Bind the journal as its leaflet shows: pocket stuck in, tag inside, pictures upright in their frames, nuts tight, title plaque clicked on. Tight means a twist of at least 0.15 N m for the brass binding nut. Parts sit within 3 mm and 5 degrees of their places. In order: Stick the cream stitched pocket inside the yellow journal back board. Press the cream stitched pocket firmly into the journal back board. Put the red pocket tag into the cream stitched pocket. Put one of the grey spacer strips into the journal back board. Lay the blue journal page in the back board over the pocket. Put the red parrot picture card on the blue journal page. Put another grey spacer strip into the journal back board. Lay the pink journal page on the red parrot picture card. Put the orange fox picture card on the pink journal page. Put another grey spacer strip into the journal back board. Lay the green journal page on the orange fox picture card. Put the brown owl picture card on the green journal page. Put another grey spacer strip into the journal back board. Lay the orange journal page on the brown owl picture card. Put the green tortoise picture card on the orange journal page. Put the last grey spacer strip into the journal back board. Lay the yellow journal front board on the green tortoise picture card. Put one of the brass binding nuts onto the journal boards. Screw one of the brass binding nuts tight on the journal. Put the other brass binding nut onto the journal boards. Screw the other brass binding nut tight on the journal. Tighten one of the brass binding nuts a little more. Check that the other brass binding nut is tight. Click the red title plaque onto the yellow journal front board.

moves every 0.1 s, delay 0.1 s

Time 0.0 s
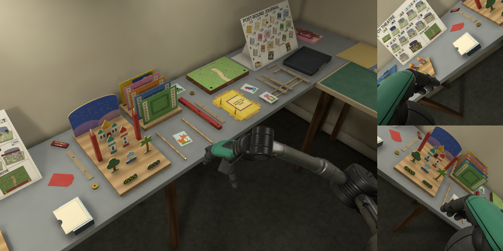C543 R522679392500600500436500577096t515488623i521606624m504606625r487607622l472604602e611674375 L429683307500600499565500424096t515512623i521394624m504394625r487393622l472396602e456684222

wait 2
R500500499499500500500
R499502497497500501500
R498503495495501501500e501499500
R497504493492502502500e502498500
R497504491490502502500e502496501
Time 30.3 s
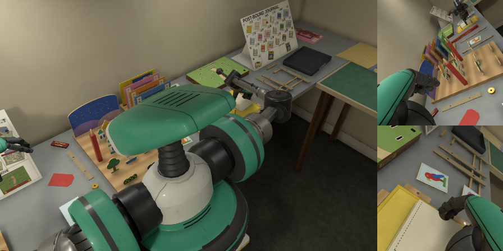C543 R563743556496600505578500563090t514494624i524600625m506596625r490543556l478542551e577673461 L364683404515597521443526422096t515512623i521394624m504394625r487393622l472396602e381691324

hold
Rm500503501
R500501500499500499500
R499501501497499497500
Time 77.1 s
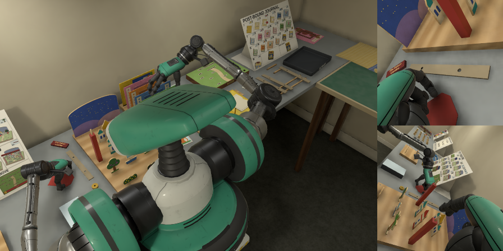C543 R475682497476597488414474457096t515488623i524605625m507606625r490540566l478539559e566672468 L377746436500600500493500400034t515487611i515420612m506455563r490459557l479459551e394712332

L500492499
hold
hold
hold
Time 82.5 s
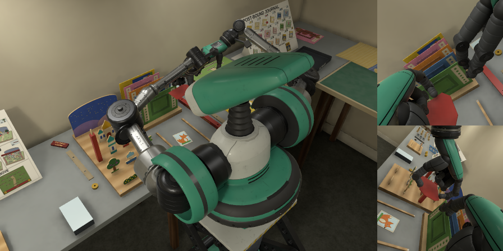C543 R521682531477597489414474457096t515488623i524605625m507606625r490540566l478539559e612672502 L496688508506600502567497425034t515487611i515420612m506455563r490457556l478458551e453657428

B497439500
B497438500
B497437500
B497437500
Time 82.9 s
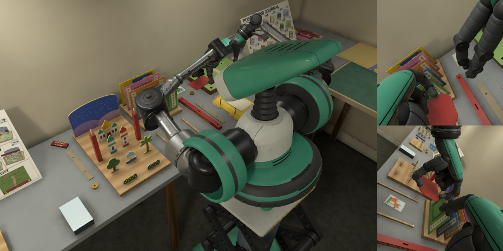C543 R541682546476597489414474457096t515488623i524605625m507606625r490540566l478539559e631672517 L516688523506600502567497425034t515487611i515420612m506455563r490457556l478458551e472657443

B497438500
B497439500
B497440500
B497442500
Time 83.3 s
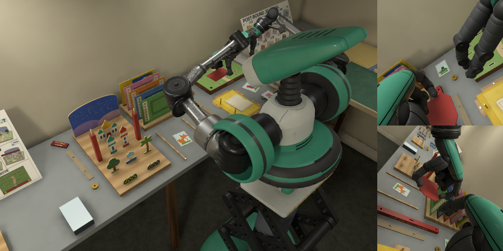C543 R559682560476596488414474457096t515488623i524605625m507606625r490540566l478539559e652672532 L534688537506600501566497425034t515487611i515420612m506455563r490457556l478458551e492657459

B497444500
B497446500
B498448500
B498450500
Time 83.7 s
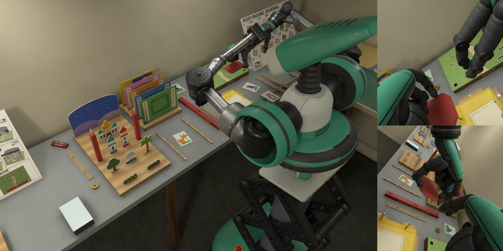C543 R577682574476596488414474457096t515488623i524605625m507606625r490540566l478539559e670672546 L553688551506600501567497425034t515487611i515420612m506455563r490457556l478458551e511657472

B498453500
B497457500
B498461500
B498464500
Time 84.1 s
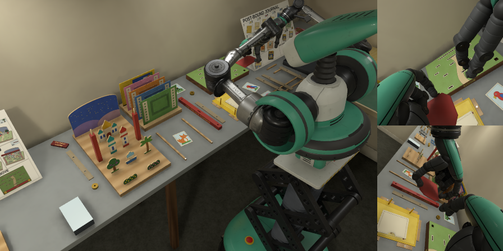C543 R595683588476596488414474457096t515488623i524605625m507606625r490540566l478539559e685672558 L570688565506600501567497425034t515487611i515420612m506455563r490457556l478458551e526657484

B499468500
B498472500
B499476500
B499481500
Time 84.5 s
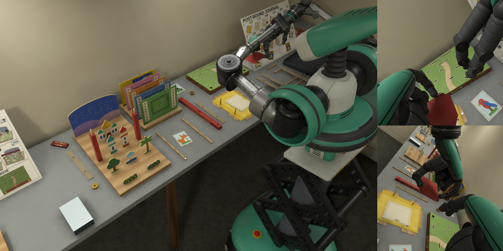C543 R605683596476596488414474457096t515488623i524605625m507606625r490540566l478539559e696672566 L581688573506600501567497425034t515487611i515420612m506455563r490457556l478458551e537657492

B500485500
B499490500
B500494500
hold
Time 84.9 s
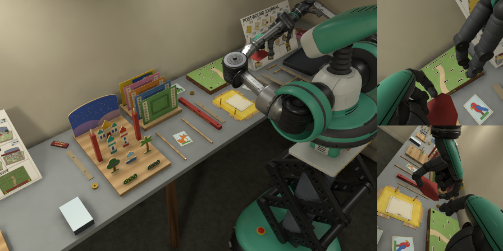C543 R610682599476596488414474457096t515488623i524605625m507606625r490540566l478539559e701672570 L586688577506600501567497425034t515487611i515420612m506455563r490457556l478458551e542657496

hold
hold
hold
hold
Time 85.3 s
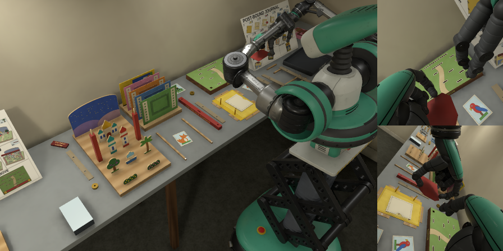C543 R611682600477597488414474457096t515488623i524605625m507606625r490540566l478539559e702672570 L586688577506600502567497425034t515487611i515420612m506455563r490457556l478458551e542657497

R500501500 L500501500
R499506500e494517502 L500506500e503526505
R499515500e488537503 L499515500e507553510
R499524501499500499500e484551504 L500524501499500499500e511569512
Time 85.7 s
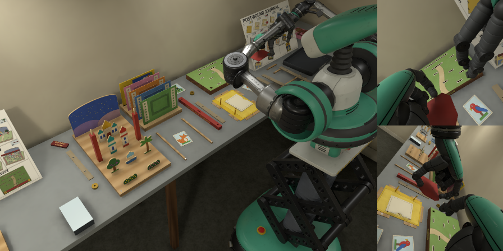C543 R611683600476596489414474457096t515488623i524605625m507606625r490540566l478539559e701674571 L586688577506600502566497425034t515487611i515420612m506455563r490457556l478458551e543660497

R500521502e483550504 L499522502e514565512
R501514500500500500500e483542504 L501514500e518555510
R502503498e485528502 L502503498501500501500t499492498e519538507
Re491512500 L502497497e513518503
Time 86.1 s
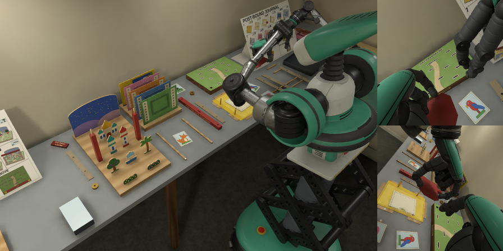C543 R610692600477596488413474457096t515488623i524605625m507606625r490540566l478539559e695694572 L586697577507600501566495425034t515487611i515420612m506455563r490457556l478458551e548686502

hold
hold
hold
hold
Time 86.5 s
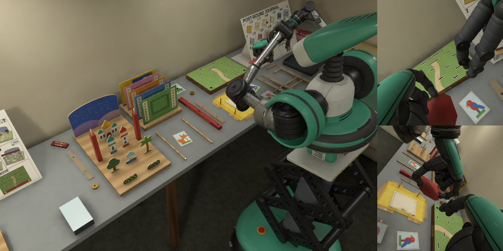C543 R611691599476596488414474457096t515488623i524605625m507606625r490540566l478539559e692697572 L587696576507600502566497425034t514487610i515420612m506455563r490457556l478458551e551690502

L500502500
L500505500e496498498
L500513500e491498496
L499523500e487499494
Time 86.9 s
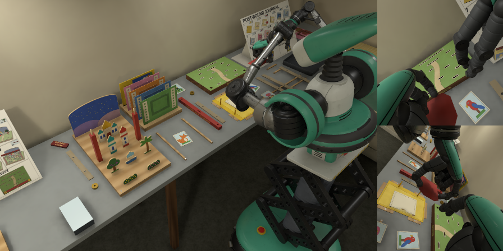C543 R611691600477596488414474457096t515488623i524605625m507606625r490540566l478539559e692697572 L586698577506600501566497425034t514487610i515420612m506455563r490457556l478458551e550690502

L499536500e484500492
L499545501e482498491
R500499500 L499552501500499500500e485502490
L499554500e492512491
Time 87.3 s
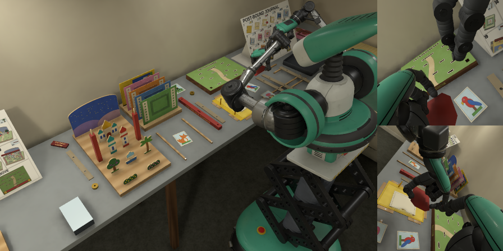C543 R611691600477596488414474457096t515488623i524605625m507606625r490540566l478539559e692697572 L586711577506600501566497425034t514487610i515420612m506455563r490457556l478458551e544690499

L499553500e497519491
L499550500
L499541500
L499531500
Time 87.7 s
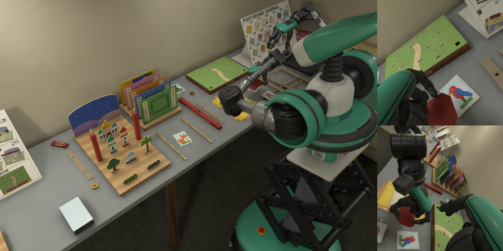C543 R611691600477596488414474457096t515488623i524605625m507606625r490540566l478539559e692697572 L586732577506600501567497426034t514487610i515420612m506455563r490457556l478458551e542696495

L500519500
L500510500t501492499
L500503500
hold
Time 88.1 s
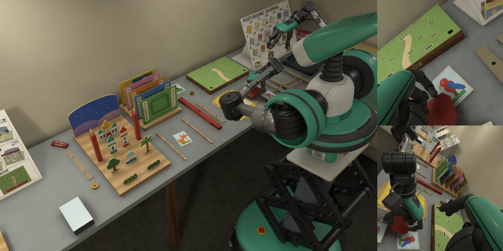C543 R611691600477596488414474457096t515488623i524605625m507606625r490540566l478539559e692697572 L586742577506600501567497426034t514487610i515420612m506455563r490457556l478458551e543700494

hold
L499501499500499501500
L498503497501498502500
L496506495501498503500
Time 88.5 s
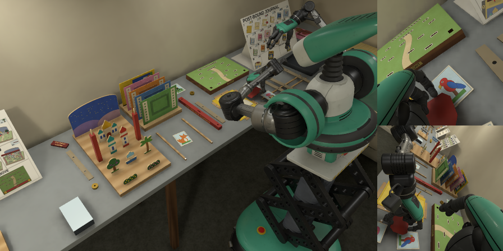C543 R611691600477596488414474457096t515488623i524605625m507606625r490540566l478539559e692697572 L585742577505600502568497426034t515487610i515420612m506455563r490457556l478458551e543700494

L495507495501499503500
L497507496501499502500
L498505498
L499504499
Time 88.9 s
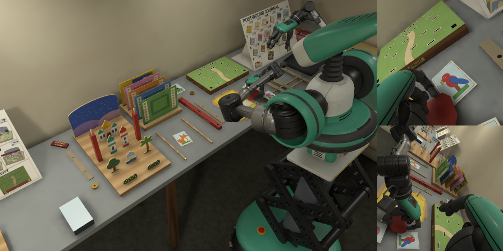C543 R611691600477596488414474457096t515488623i524605625m507606625r490540566l478539559e692697572 L584745576502600503569501428034t515487610i515420612m506455563r490457556l478458551e542702493

hold
L500501500
hold
hold
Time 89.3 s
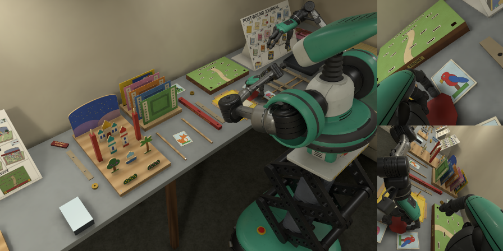C543 R611691600477596488414474457096t515488623i524605625m507606625r490540566l478539559e692697572 L583746576502600503569501428034t515487610i515420612m506455563r490457556l478458551e542702492

L499500498500500501500
L498500497
L497500497500500501500
L497501497
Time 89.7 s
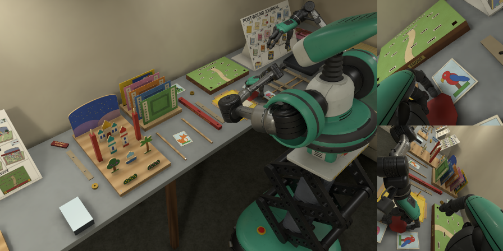C543 R611691600477596488414474457096t515488623i524605625m507606625r490540566l478539559e692697572 L583746575501600503569502428034t515487610i515420612m506455563r490457556l478458551e542702492

L496501496499500501500
L496500496
L496500497499500501500
L497500497
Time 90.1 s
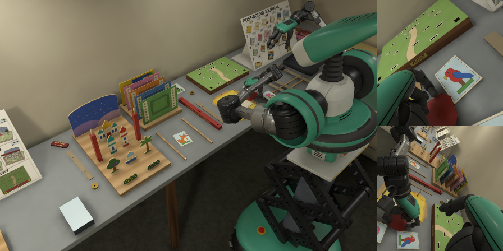C543 R611691600477596488414474457096t515488623i524605625m507606625r490540566l478539559e692697572 L581746574500600502569502428034t515487610i515420612m506455563r490457556l478458551e541702491

hold
hold
hold
L498500498e497496500
L496500497500500501500
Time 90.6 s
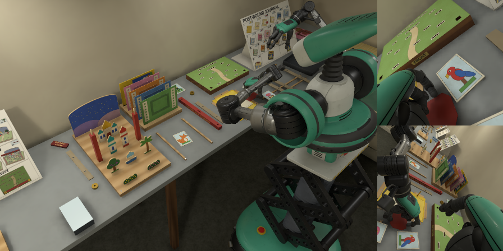C543 R611691600477596488414474457096t515488623i524605625m507606625r490540566l478539559e692697572 L581747573500600502569502428034t515487610i515420612m506455563r490457556l478458551e540702491

L494500495499500501500
L495500494499500501500
L494500494499500501500
L493500494
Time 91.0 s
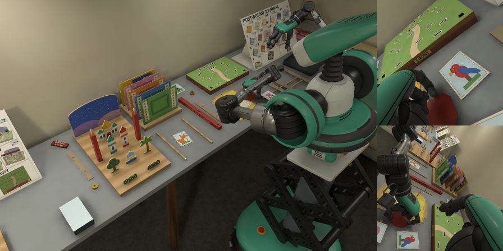C543 R611691600477596488414474457096t515488623i524605625m507606625r490540566l478539559e692697572 L579747571498600501569502428034t515487610i515420612m506455563r490457556l478458551e538701490

L494500495
L495500496
hold
hold
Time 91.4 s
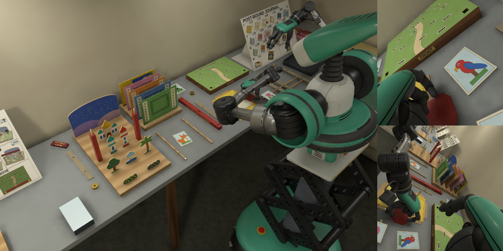C543 R611691600477596488414474457096t515488623i524605625m507606625r490540566l478539559e692697572 L576747569498600501569502428034t515487610i515420612m506455563r490457556l478458551e536701488

L500500499
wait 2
Lt500496500i500504499
L500499500t499500500i500501500
L500498500t500501502i500499502
L500496500t500502503i500498504
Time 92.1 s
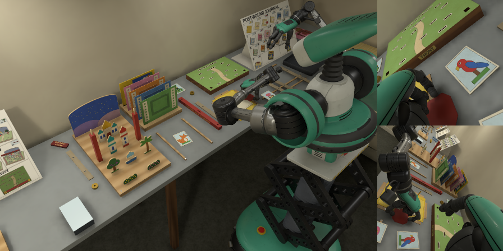C543 R611691600477596488414474457096t515488623i524605625m507606625r490540566l478539559e692697572 L576747569498600501569502428034t515487610i515420612m506455563r490457556l478458551e536702488

L500494500t500503505i500496505m500500501r500501501l500500501
L500493500m500501505r500502504l501502503
Lt500502502m500500506r500501503l500501503
Li500499500m500500506r500501506l500502505
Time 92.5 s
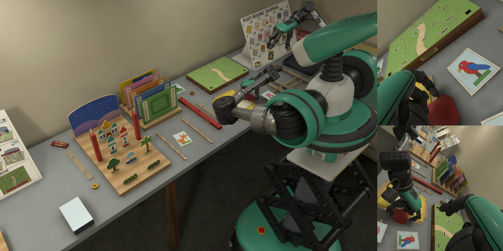C543 R611691600477596488414474457096t515488623i524605625m507606625r490540566l478539559e692697572 L576745569498600501569502428039t515490615i515416617m506456564r490458557l478459552e536701488

L500499499m500500506r500501505
Lm500501505r500500504l500500503
L500499500r500500502l501500502
Lr500500502
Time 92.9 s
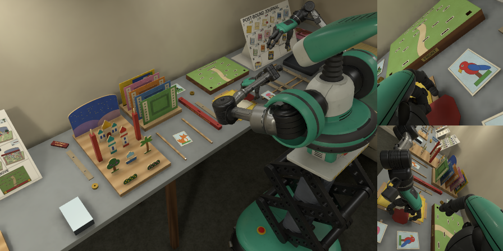C543 R611691600477596488414474457096t515488623i524605625m507606625r490540566l478539559e692697572 L576744569498600501569502428040t515491616i515415617m506456573r490459564l478460557e536701488

Lt500498497i500503496m500500501r500501502l501501502
L502500501t501492491i501508491
L504501503500501499500t502488492i502511492
L506501505t502489494i502510495
